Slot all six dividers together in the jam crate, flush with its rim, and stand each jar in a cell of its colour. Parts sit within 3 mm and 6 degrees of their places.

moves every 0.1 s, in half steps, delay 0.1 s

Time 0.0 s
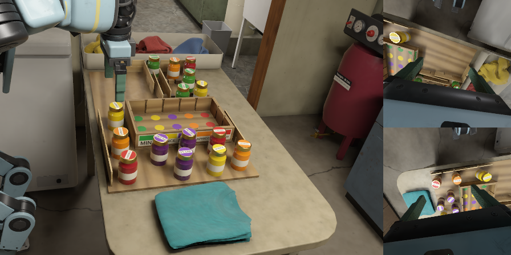C534 R468612448499600500462500593110e433552379 L441613546500600501462499593110e398570609

hold
B501498495
B505493482
B509487465
B513481449
B515476439
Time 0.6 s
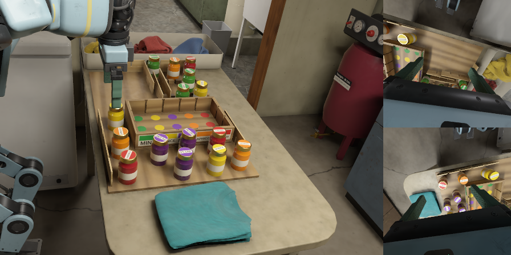C534 R468611437499600500469500595110e430552373 L448613537500600500469500595110e407570605

B516474435
B516475435
B514478441
B511482453
B508488468
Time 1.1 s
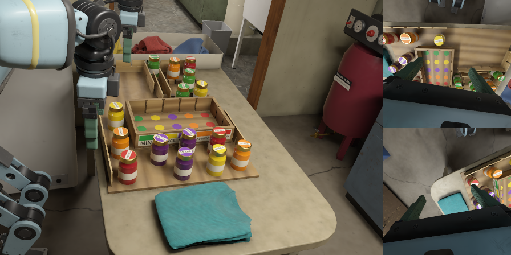C534 R466612401499600501492499600110e413552347 L470613503500600501492499600110e445570578

B504495485
hold
hold
hold
hold
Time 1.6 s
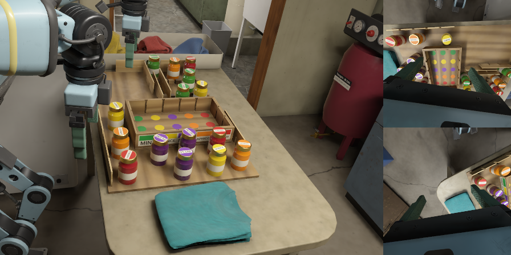C534 R464611396499600500496500600110e408552342 L472613497500600500496500600110e453570571

hold
hold
hold
L497506495500506500460
L494514487500514500460
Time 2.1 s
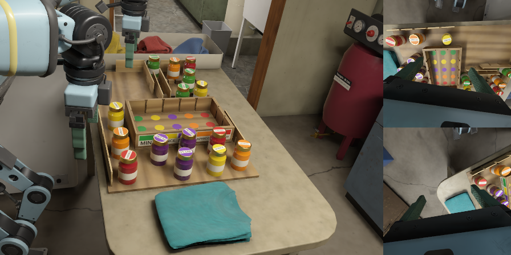C534 R464612395499600500496500600110e408552342 L472613497500600500497500600110e453570571

L492524479500524500460
L489530474500530500460
L488532472500534500460
L486532471500536500460
L488534470500536500461
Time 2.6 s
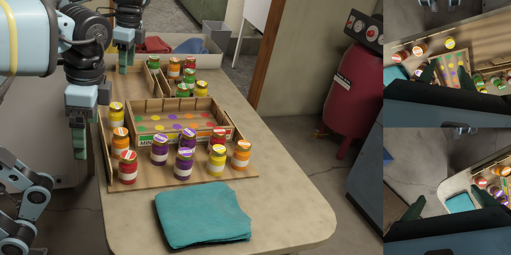C534 R464612395499600500496500600110e408552342 L470620491500600501523499597046e457573567

L486534471500534500500
L486534471500534500500
L486534471500536500500e512514474
L488532470499536498500
L486532471500534500500
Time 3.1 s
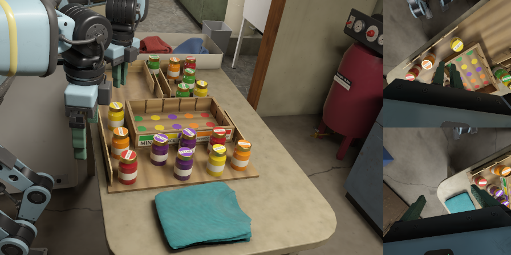C534 R464612395499600500496500600110e408552342 L466630482500600501553499584014e461579560

L486534471500534500500
L489534471500534500500
L488534472500534500500
L486532471500536500500
L486532471500536500500
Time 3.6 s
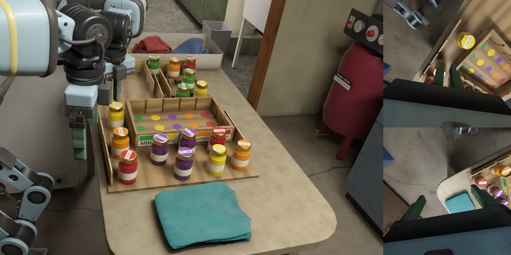C534 R464612395499600500496500600110e408552342 L463639474501600501578499563014e464584552

L488532470500534500500
L488532472500532500500e506516475
L490530476499530498500e504512476
L490524480500524500500e503508482
L493514485498516501500
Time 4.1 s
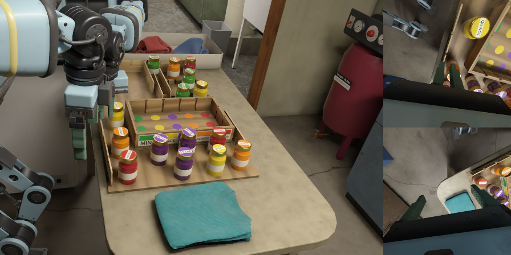C534 R464612395499600500496500600110e408552342 L459647467501600501593499536014e466589544

L497506492
L500504500500502500500
hold
hold
L500518500
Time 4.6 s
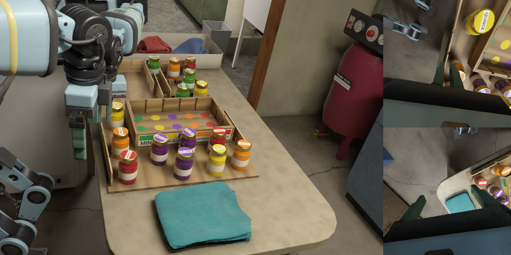C534 R464612395499600500496500600110e408552342 L459649466501600500595499531014e466590542

L499540498
L499552498
L502556499
L500556500
L500552500
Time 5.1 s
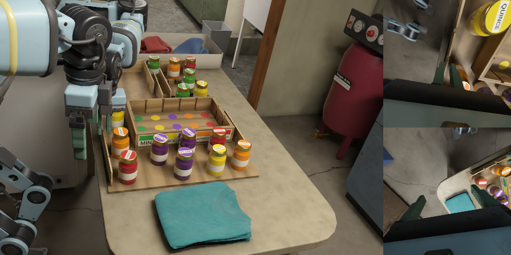C534 R464612395499600500496500600110e408552342 L459659465500600500595499531014e466596542

L500540500
L500526500
L499512498
hold
hold
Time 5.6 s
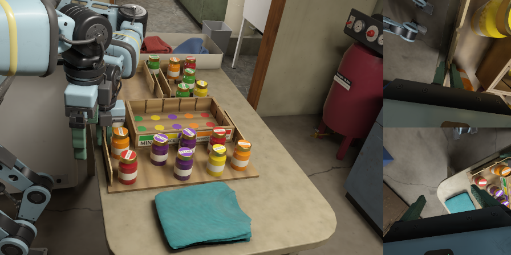C534 R464612395499600500496500600110e408552342 L459668465501600500595500531014e466602541

L501498502500500500486
L501500502
hold
hold
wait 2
L500480500
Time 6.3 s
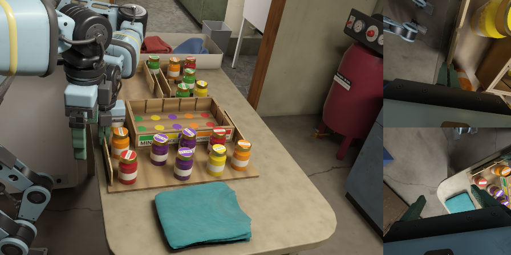C534 R464612395499600500496500600110e408552342 L459668465501600500595499531003e466602542

L500458500e502468499
L499430498
L500410500500498500500
L506404506500494500500
L512416511500488500500
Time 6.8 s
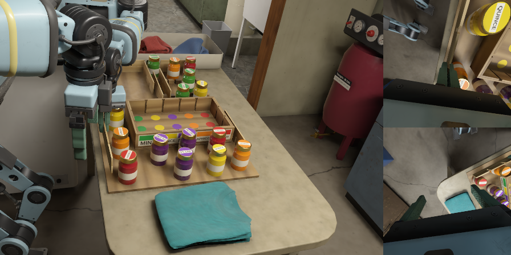C534 R464612395499600500496500600110e408552342 L459654465501600500595499531003e466593542

L524434520500478500500
L534454528501470502500
L537470533500466500500e493478530
L538480535502464499500e494484532
L541486536502462499500e492490533
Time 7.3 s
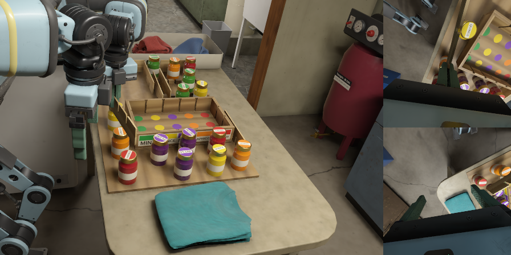C534 R464612395499600500496500600110e408552342 L466638471501600500586499551003e465585549

L541490536500464500500e492494533
L541494536500464500500e492496533
L539496537500464500500e493500530
L539498537500462500500e493498526
L540502534500462500500
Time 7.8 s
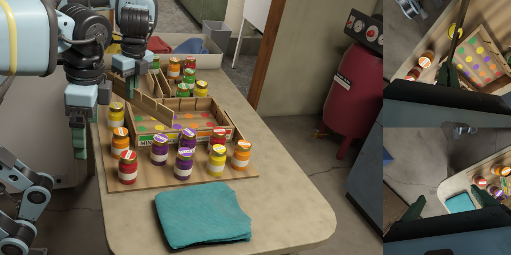C534 R464611395499600500496500600110e408552342 L477635482501600501563499578003e462583557

L540500534500464500500
L540500534502464499500
L541500536502464499500
L538500535499464498500
L539504537499462498500
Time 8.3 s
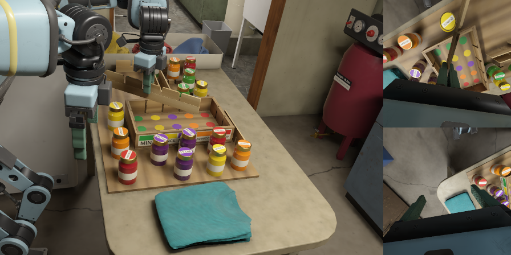C534 R464612395499600500496500600110e408552342 L486635490500600501535499594003e461584563

L538506535500464500500
L540508534500464500500e497502514
L541510536500464500500e497502511
L541516536500464500500e498502508
L538524535500464500500
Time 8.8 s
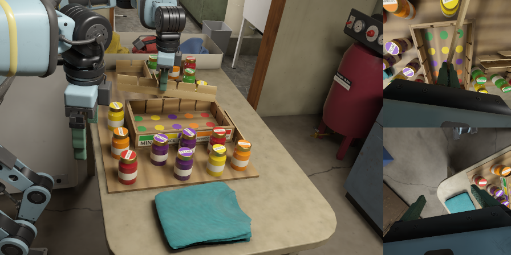C534 R464612395499600500496500600110e408552342 L498637501500600501498499600003e459585567

L536536532501466497500
L530550526501472497500
L518550514500484500500
L507542507500494500500
L501524502
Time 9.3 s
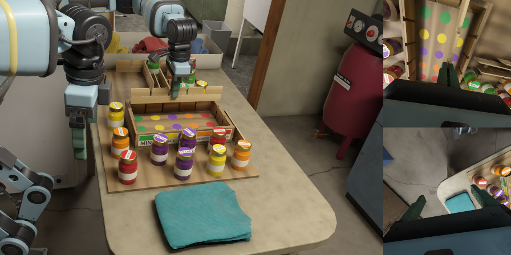C534 R464612395499600500496500600110e408552342 L507648509500600501471499596003e459590569

hold
hold
L499500498
L499504498498500501500
L500508500
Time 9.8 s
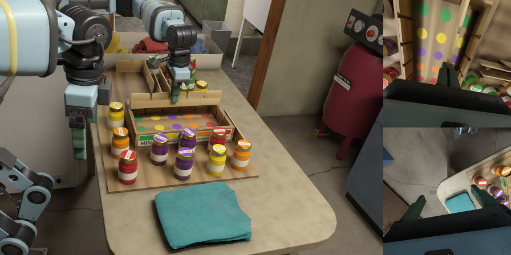C534 R464612395499600500496500600110e408552342 L507651509501600501470499596003e459592569

L500508500
L498510501
L498512501
L500510500
hold
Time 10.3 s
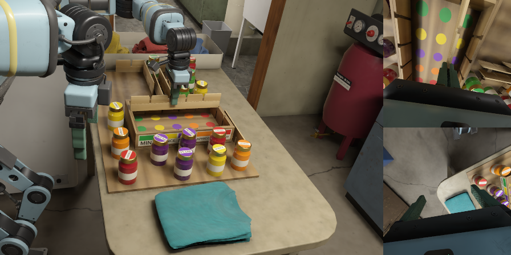C534 R464612395499600500496500600110e408552342 L506654509500600501470499596003e459593570

L500502500
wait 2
L501514502
L501528502
L500534500501500502500
L498534501
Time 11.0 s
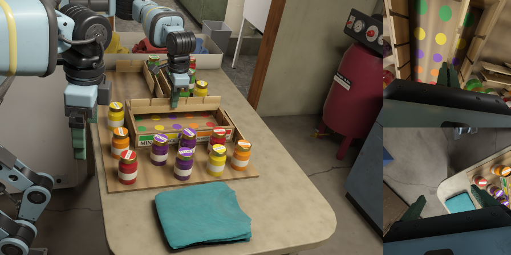C534 R464612395499600500496500600110e408552342 L507657509501600501470499595003e459595570

L500534500e501508497
L500534500
L500532500
L498530501
L500522500
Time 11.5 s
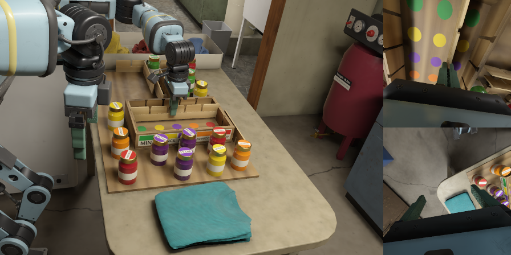C534 R464612395499600500496500600110e408552342 L507664509500600501470499595003e460597569

L500516500
hold
L498508501500500500521
hold
L500504500
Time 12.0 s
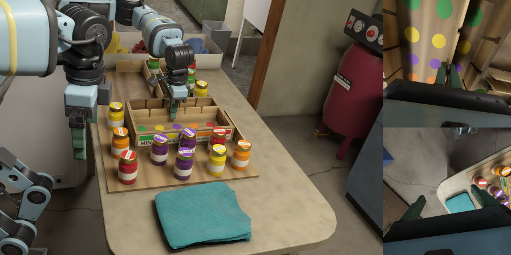C534 R464612395499600500496500600110e408552342 L506667509500600501470499596016e460599569

hold
hold
hold
L500478500
L500456500
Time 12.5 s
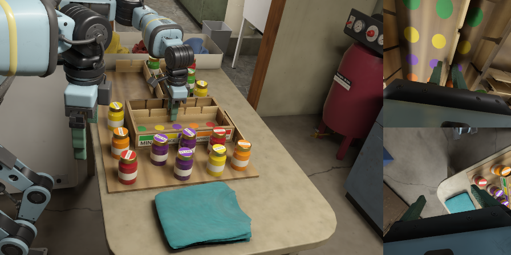C534 R464612395499600500496500600110e408552342 L506667509500600501470499595024e460599569

L501436502
L499426506
L496430528
L491444553500500500490e477466543
L488462578
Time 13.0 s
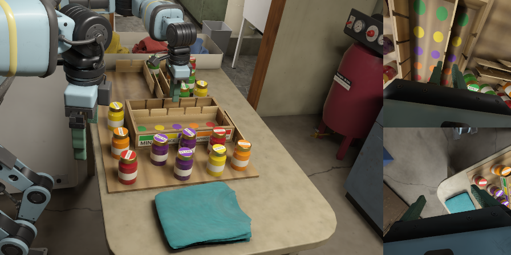C534 R464612395499600500496500600110e408552342 L506649513500600501470499595024e458592572

L485474594
L485486601
L486492603
Re500502500 L485498604e448500561
L483500602e446498557
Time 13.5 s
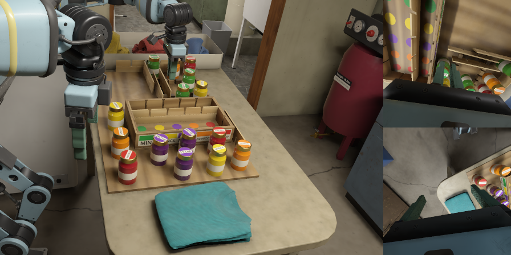C534 R464612395499600500496500600110e408552342 L502644539500600501470499595014e446589589

L485498604e446502553
L486498603e445502548
L486498603
L485498601
L483498602
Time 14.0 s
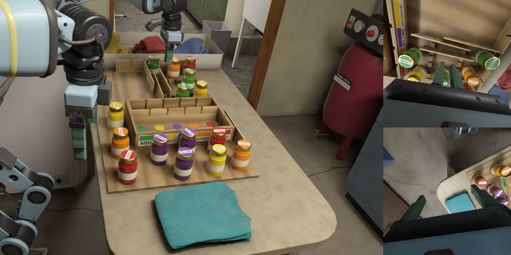C534 R464612395499600500496500600110e408552342 L497644567500600501470499595014e431590603

L483500602
L485502604
L486504603e462500522
L486508598
L486514587500500500500
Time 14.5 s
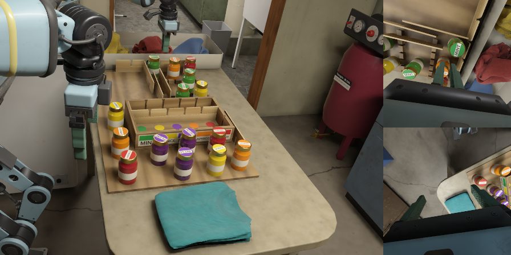C534 R464612395499600500496500600110e408552342 L493644595500600501470499595014e418592611

L490522563
L496522535
L499514517
hold
hold
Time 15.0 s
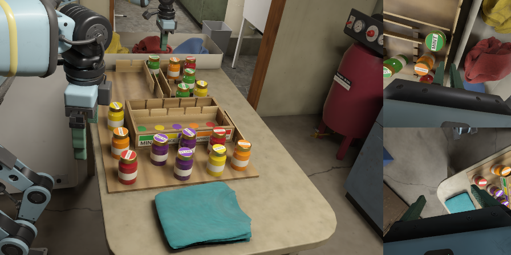C534 R464612395499600500496500600110e408552342 L491648608500600501470499595014e414594613

hold
L498520497
L498540497500502500500
L499552498
L500556500
L500558500
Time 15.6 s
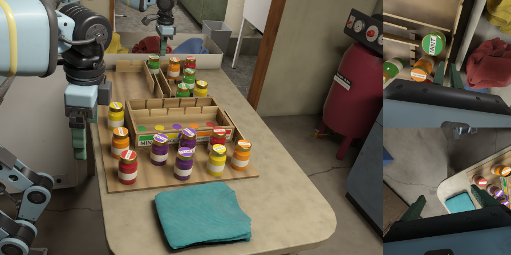C534 R464612395499600500496500600110e408552342 L490656607500600501471499596014e414596613

L500556500
L500542500
L500526500e502500499
L500512500
hold
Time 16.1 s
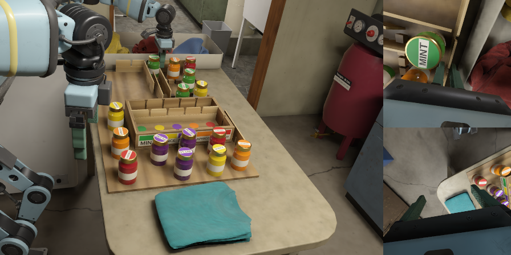C534 R464612395499600500496500600110e408552342 L490668607500600501471499596014e415599612

hold
L500500500500500500486
hold
hold
hold
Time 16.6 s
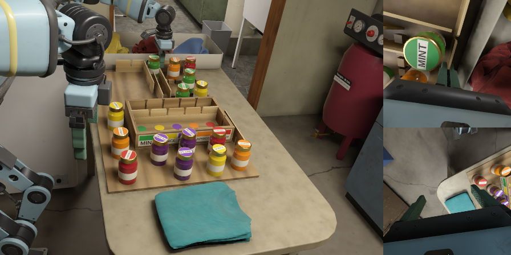C534 R464612395499600500496500600110e408552342 L490669607500600501471499596004e415599612

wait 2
L500480500
L500456500
L500428500
L501410497
L501412497
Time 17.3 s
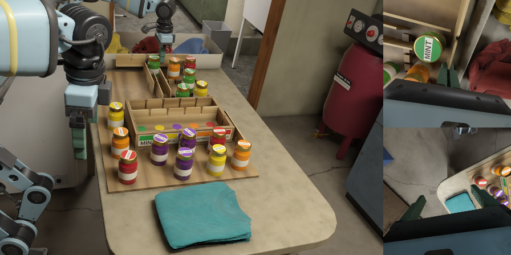C534 R464612395499600500496500600110e408552342 L490660607500600501471499596003e414597613

L502424492
L509444469e514478496
L519460439
L524474414
L529484399
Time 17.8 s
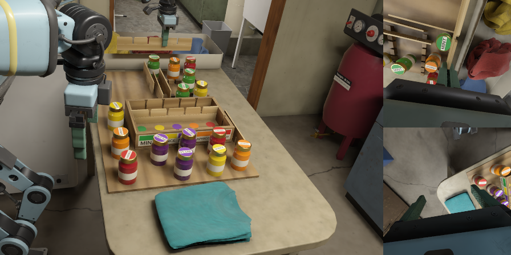C534 R464612395499600500496500600110e408552342 L492641600500600501471499596003e416591612

L531494394
L531498394e555490468
L529500395500500500500e557488462
L531500394e559490459
L531500394e559492451
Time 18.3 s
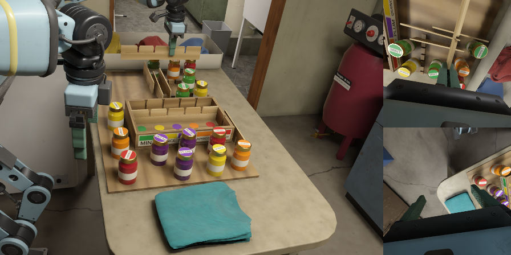C534 R464612395499600500496500600110e408552342 L501639572500600501471499596003e431589603

L531498394e559492447
L530500397500498500500e557492441
L529500395e557494436
L530500397e552494432
L529500395
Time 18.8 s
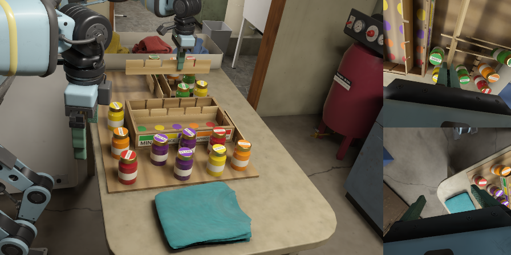C534 R464612395499600500496500600110e408552342 L509639543500600502470498595003e447587588

L529500395
L531504394
L530508397
L529514399e535504408
L526530409e525510416
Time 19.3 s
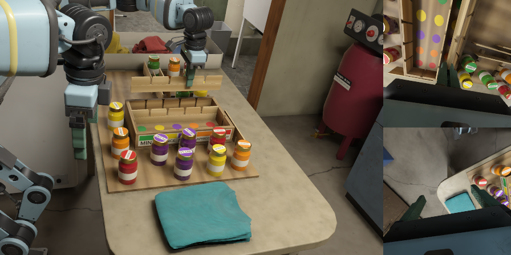C534 R464612395499600500496500600110e408552342 L518640515500600502470498595003e460587565

L522542425e520522426
L513548457e512524455
L506540482
L501524497
hold
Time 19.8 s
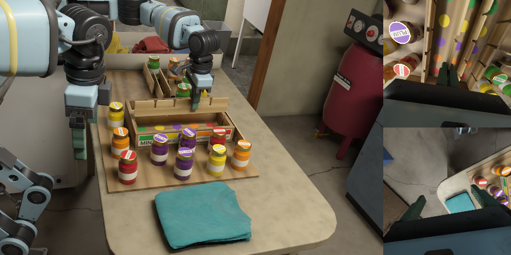C534 R464612395499600500496500600110e408552342 L523650498500600502470498595003e465592549

L500500500
hold
hold
L499504503
L498508501498500501500
L500510500
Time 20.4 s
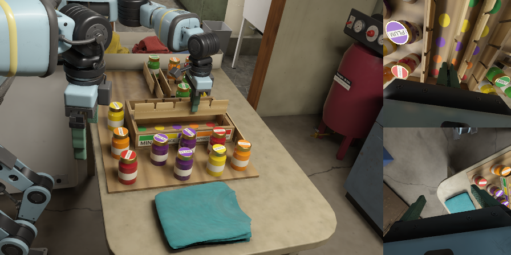C534 R464612395499600500496500600110e408552342 L523652499500600501470499595003e465593549

L500510500
L500510500
L500510500
L500510500
L500512500
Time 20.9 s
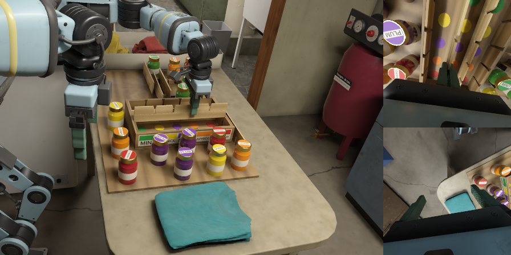C534 R464612395499600500496500600110e408552342 L523654498500600501470499595003e465594550

hold
hold
hold
L500504500501500497514
hold
hold
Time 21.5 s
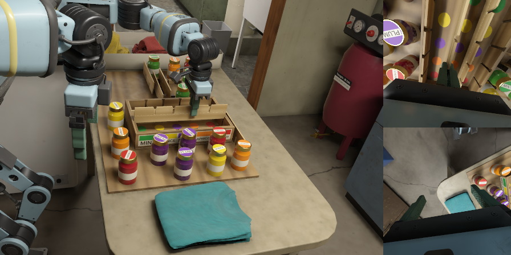C534 R464612395499600500496500600110e408552342 L523655499499600500470499595006e465595550

hold
L497498499
L481496496
L465496489
L462496488502500499500
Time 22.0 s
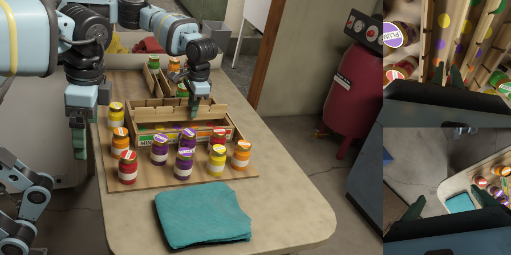C534 R464612395499600500496500600110e408552342 L521656498500600501470499595017e465595551

L465496489
L480498494
L494498499
hold
L500500500500500500483
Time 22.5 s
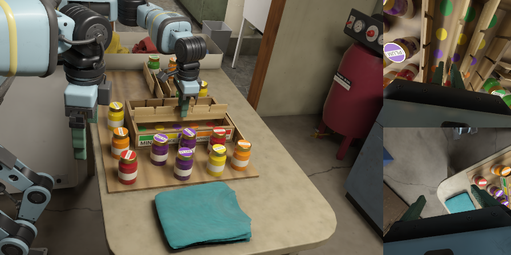C534 R464612395499600500496500600110e408552342 L514655496501600501470499595017e464594554

hold
hold
hold
hold
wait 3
L500512500
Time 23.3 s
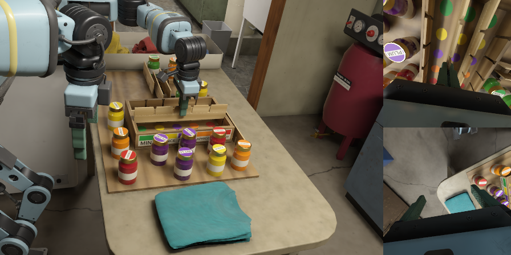C534 R464612395499600500496500600110e408552342 L514655496501600501470499595003e464594555

L499524498499500498500
L499532498
L500532500e502510496
L500532500e501508497
L498530501
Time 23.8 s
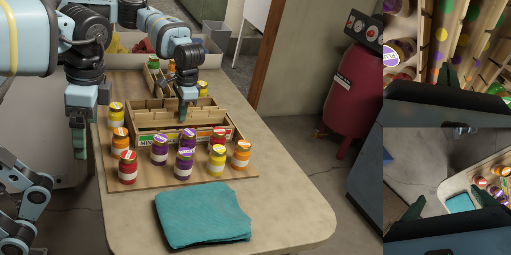C534 R464612395499600500496500600110e408552342 L514660496502600501470500595003e464596555

L500530500
L500528500
L500520500
L500514500
hold
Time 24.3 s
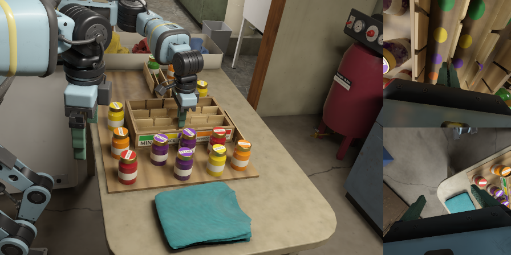C534 R464612395499600500496500600110e408552342 L514666496502600501470500595003e464599554

L500506500500502500521
hold
hold
hold
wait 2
L499478498
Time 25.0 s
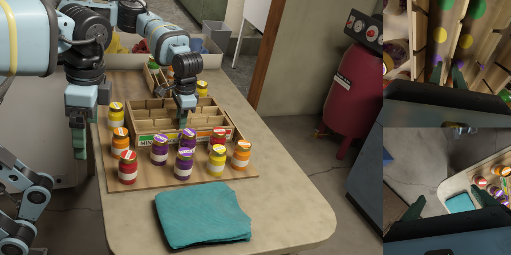C534 R464612395499600500496500600110e408552342 L514667496502600501471500596024e464600554

L498454501
L499432503
L498428508501504502500e497456507
L495436522501514502500e492462521
L491454539500524500490e491474534
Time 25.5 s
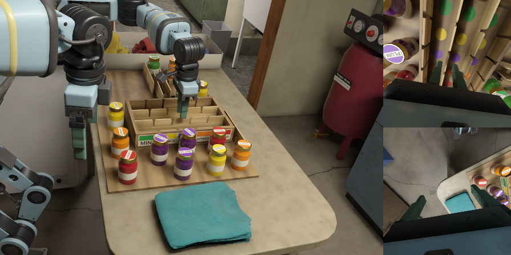C534 R464612395499600500496500600110e408552342 L514654496502600501472500596024e464593556

L488470550500532500500e485486547
L487480555502536499500
L488488557503536501500
L488490557501536502500
L487492555500538500500
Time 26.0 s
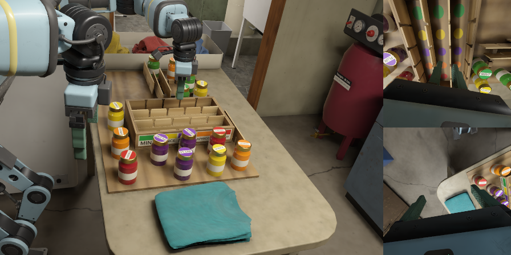C534 R464612395499600500496500600110e408552342 L511645509502600502501498600024e460589568

L485494556500538500500
L487498558501536502500
L487500558501536502500e476496541
L485500556500536500500
L487498555500536500500
